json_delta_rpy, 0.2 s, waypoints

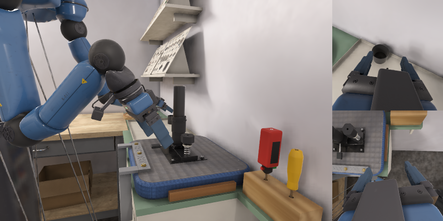R 482 -265 220, 47 23 -85, 44 -90 0, 94. L 548 681 124, 71 44 -55, 53 -85 1, 80. Base. Camera 491 -733 368, 3 98 -17, 100 -3 1

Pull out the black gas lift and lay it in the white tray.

{"right": {"position": {"x": -0.1, "y": 0.9, "z": -0.2}}, "left": {"position": {"x": -10.8, "y": -105.7, "z": 5.3}, "rotation": {"roll": 0.3, "pitch": -2.5, "yaw": -13.3}}, "base": {"forward": 0.3, "left": -0.1, "turn_left": 0.0}}
